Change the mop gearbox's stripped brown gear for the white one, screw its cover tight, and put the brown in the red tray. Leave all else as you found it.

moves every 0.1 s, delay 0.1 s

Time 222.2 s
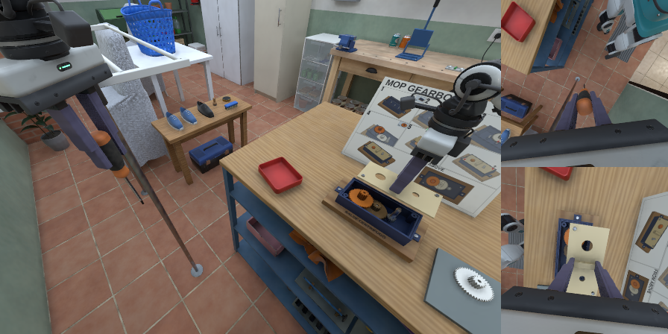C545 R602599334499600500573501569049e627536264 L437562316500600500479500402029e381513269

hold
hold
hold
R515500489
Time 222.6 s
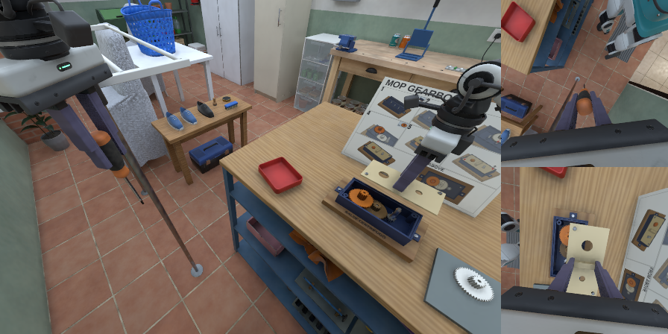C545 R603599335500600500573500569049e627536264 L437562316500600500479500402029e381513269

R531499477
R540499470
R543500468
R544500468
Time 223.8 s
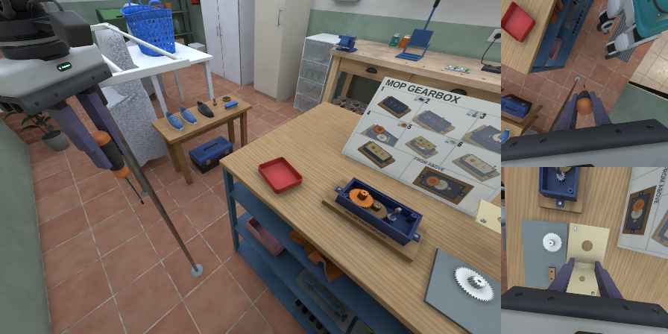C545 R656599296499600501573500569049e639538224 L437562316500600500479500402029e381513269

R527523481
R515532489
R505537496
R501537499
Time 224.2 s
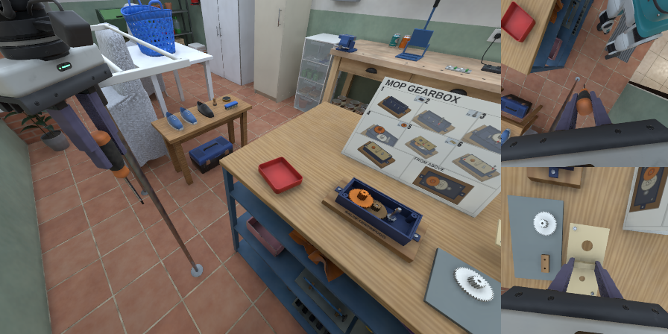C545 R667613289500600500573500569049e639538219 L437562316500600500479500402029e381513269

R499532501
R499523501
R500515500
R500511500
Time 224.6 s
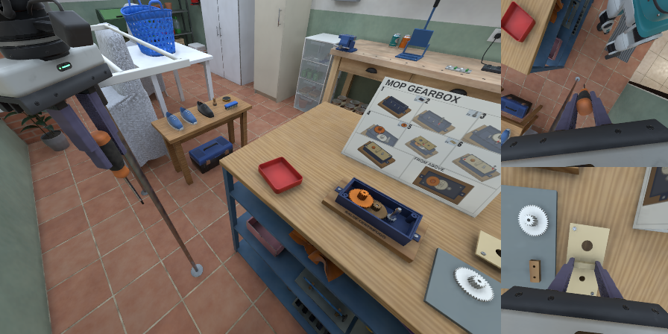C545 R666624289500600500573500569049e639539221 L437562316500600500479500402029e381513269

R500509499
R500505499
hold
R500500500
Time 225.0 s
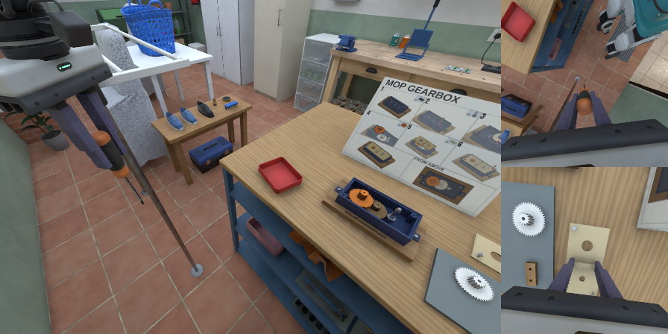C545 R666627289500600500573500569049e639539222 L437562316500600500479500402029e381513269

hold
R500500500500500500522
hold
hold
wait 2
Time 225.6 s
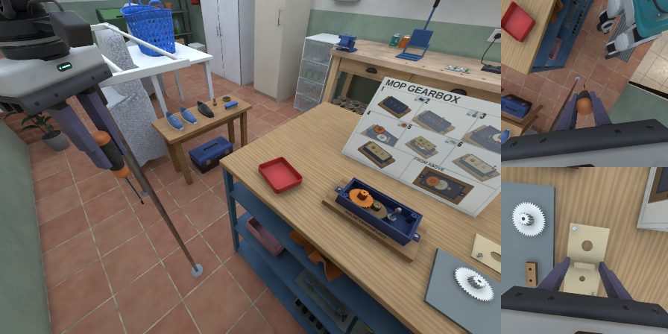C545 R666627289500600500573500569071e639539222 L437562316500600500479500402029e381513269

hold
R500498500
R500489500
R500477500
R500464500
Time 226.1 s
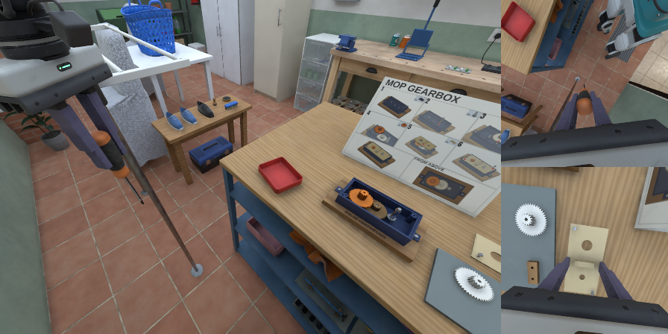C545 R666622289500600500573500568071e639538220 L437562316500600500479500402029e381513269

R499455501
R494452504
R486456508499500500495
R472471515
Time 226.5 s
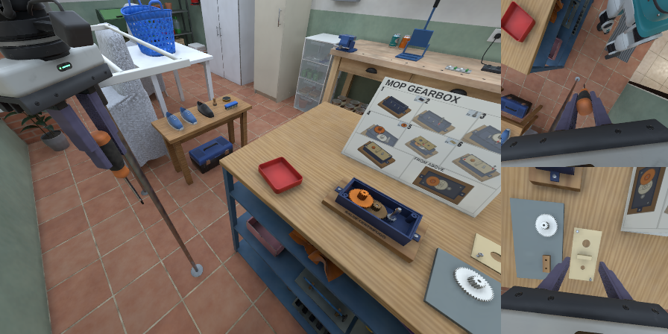C545 R663602291500600501573500569071e639537219 L437562316500600500479500402029e381513269

R460487523499500500492
R455497526
R454501526500499501496
R454501526e499499522
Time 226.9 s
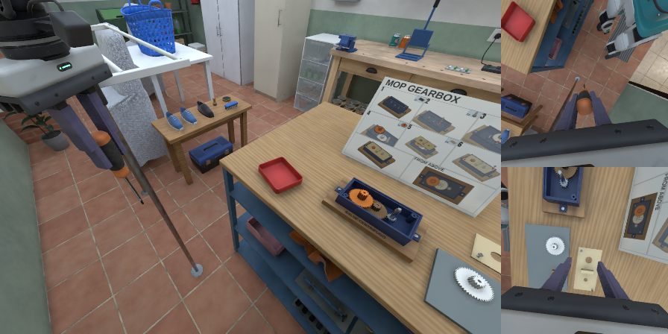C545 R645598301500600500573500569059e639538227 L437562316500600500479500402029e381513269

R454501526500500500497e498496526 Le500498500
R454501526
R454500527500500501496
R454501526
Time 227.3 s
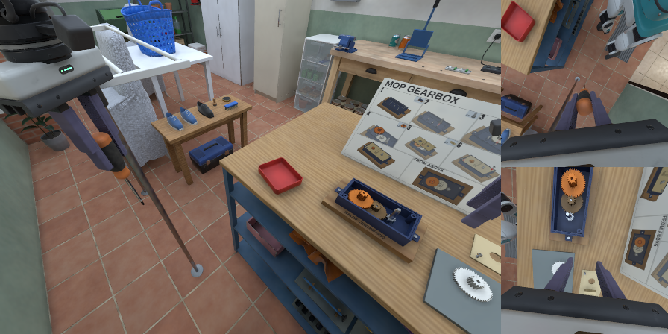C545 R624599313500600500573500569052e637537240 L437562316500600500479500402029e381514269

R454501525501500501497
R454501525501500500500e488496534 Le500501500
R455501526500500500496
R455500527
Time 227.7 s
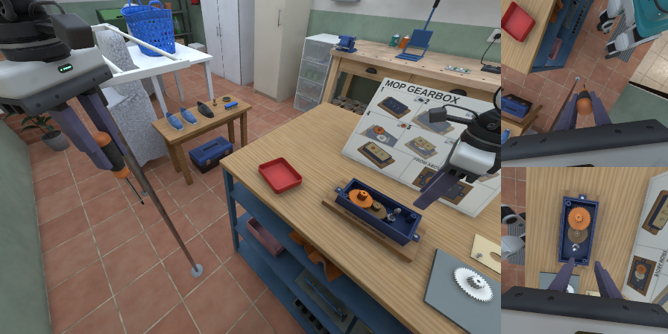C545 R604599325500600500573500569045e632536255 L437562316500600500479500402029e381514269

R455501526500500501497
R458500524
R464500520
R479500512
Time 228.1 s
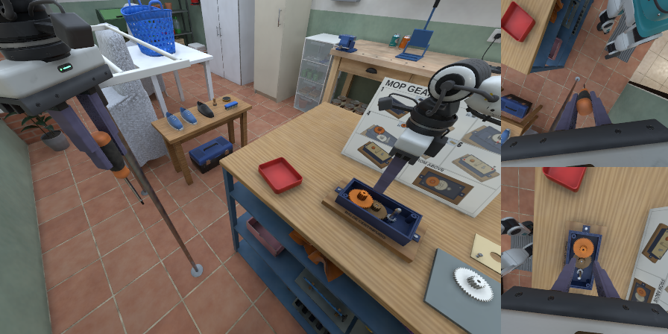C545 R585599335500600499573501569042e623536270 L437562316500600500479500402029e381514269

R493500504
hold
R501500499501499500500
hold
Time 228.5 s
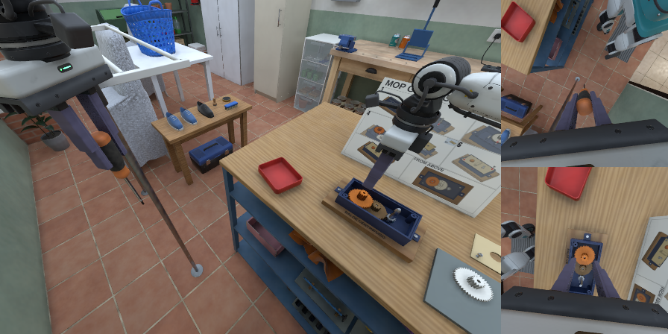C545 R584599336500600500572500569042e622536271 L437562316500600500479500402029e381514269

hold
hold
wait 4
R501512500
R501524500
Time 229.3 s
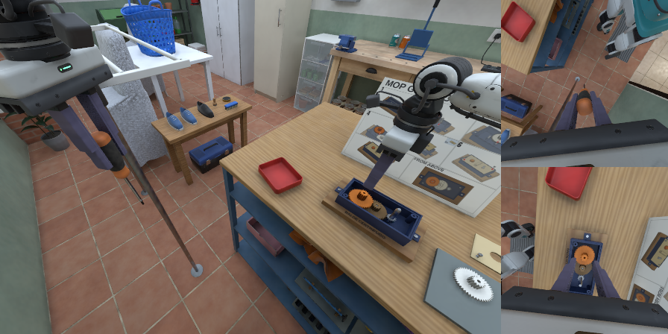C545 R584601336500600500572500569042e622537271 L437562316500600500479500402029e381514269

R501529500
R500527500
R500522500
R499516500
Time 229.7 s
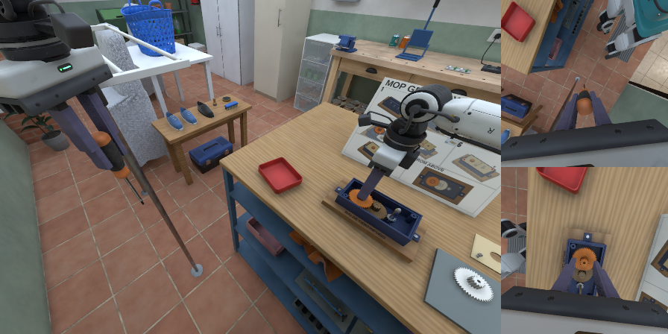C545 R584613336500600500572500569042e622541271 L437562316500600500479500402029e381514269

R499508500
R500502500
hold
R500500500500500500460
R500500500500500500460
R500500500500500500460
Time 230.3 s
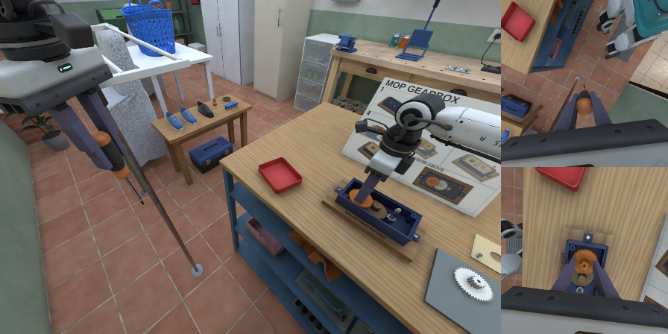C545 R584615336500600500572500569042e622542271 L437562316500600500479500402029e381514269

hold
R501500500500500500461
hold
hold
hold
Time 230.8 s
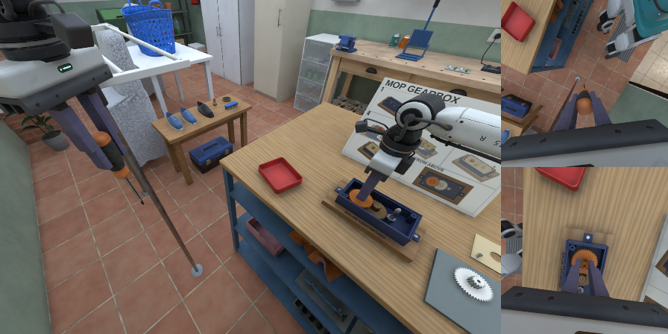C545 R584615336500600500572500569019e622542271 L437562316500600500479500402029e381514269

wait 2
R500492500
R500484500
R500477500e501488500
R499474502
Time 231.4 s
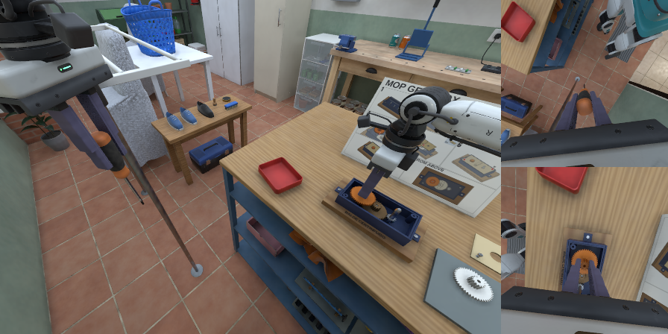C545 R584609336500600500572500569019e622539271 L437562316500600500479500402029e381514269

R490475513
R478479525
R470488534
R467498539
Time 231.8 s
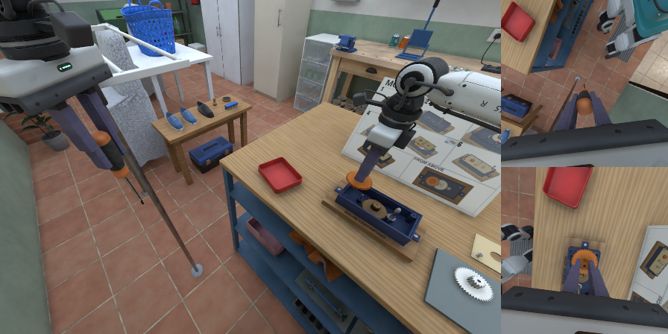C545 R576600345500600499572501569019e613536281 L437562316500600500479500402029e381513269

R467505540
R469511537
R478522526
R489532515
